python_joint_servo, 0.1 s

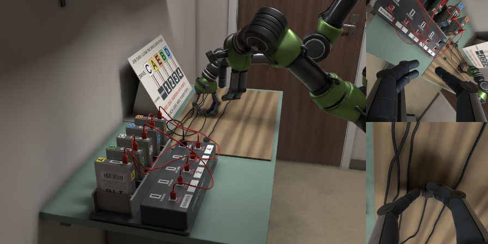R joints 8 18 65 20 -50 142, 626 -280 29, -3 -5 -100, -94 -35 4, 20, tips 0 -22 145, 12 7 146, -12 21 146. L joints 22 -1 133 59 -97 130, 469 222 323, 27 -27 -93, 52 -77 37, 31, tips 0 25 145, 12 -24 147, -12 -23 147. Torso joints 785. Base. Camera 312 1192 690, 25 -87 -43, -96 -27 -2
right.servo_j([0.148, 0.320, 1.133, 0.357, -0.878, 2.472])
right.gripper.move(0.020)
right.move_thumb(0.000, -0.022, 0.145)
right.move_index(0.012, 0.007, 0.146)
right.move_middle(-0.012, 0.021, 0.146)
left.servo_j([0.378, -0.016, 2.323, 1.025, -1.700, 2.265])
left.gripper.move(0.031)
left.move_thumb(0.000, 0.025, 0.145)
left.move_index(0.012, -0.024, 0.147)
left.move_middle(-0.012, -0.023, 0.147)
torso.move(0.785)
base.move(0.000, 0.000, 0.000)

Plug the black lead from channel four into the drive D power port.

right.servo_j([0.149, 0.323, 1.116, 0.362, -0.866, 2.466])
right.move_index(0.012, 0.008, 0.146)
right.move_middle(-0.012, 0.021, 0.147)
left.servo_j([0.376, -0.014, 2.320, 1.023, -1.700, 2.266])
left.move_thumb(0.000, 0.025, 0.146)
